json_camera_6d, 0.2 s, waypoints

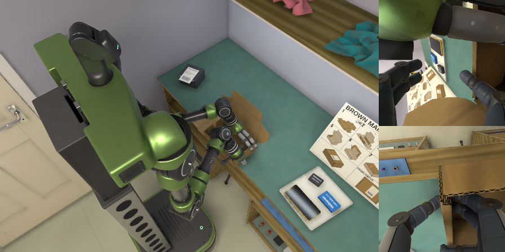R 253 166 1473, 33 37 87, -58 -65 49, 4, tips 0 -6 143, 12 16 146, -12 16 146. L 295 100 1416, 60 79 -11, 4 11 99, 57, tips 0 36 145, 12 -38 147, -12 -38 147. Base. Camera 2121, -11 -56 -82
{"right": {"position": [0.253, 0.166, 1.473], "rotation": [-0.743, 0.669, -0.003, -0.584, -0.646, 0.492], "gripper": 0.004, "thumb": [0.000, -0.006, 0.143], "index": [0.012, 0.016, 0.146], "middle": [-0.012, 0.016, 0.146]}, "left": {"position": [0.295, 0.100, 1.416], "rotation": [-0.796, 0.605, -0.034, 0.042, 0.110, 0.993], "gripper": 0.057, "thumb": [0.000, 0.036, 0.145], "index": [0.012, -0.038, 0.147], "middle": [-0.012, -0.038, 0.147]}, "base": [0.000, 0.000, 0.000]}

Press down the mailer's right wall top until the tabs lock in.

{"right": {"position": [0.253, 0.166, 1.474], "rotation": [-0.744, 0.669, -0.006, -0.583, -0.645, 0.494], "gripper": 0.000, "thumb": [0.000, 0.006, 0.137], "index": [0.012, 0.010, 0.143], "middle": [-0.012, 0.007, 0.142]}, "left": {"position": [0.295, 0.107, 1.426], "rotation": [-0.800, 0.599, -0.042, 0.042, 0.125, 0.991], "gripper": 0.082, "thumb": [0.000, 0.061, 0.144], "index": [0.012, -0.037, 0.146], "middle": [-0.012, -0.038, 0.147]}, "base": [0.000, 0.000, 0.000]}
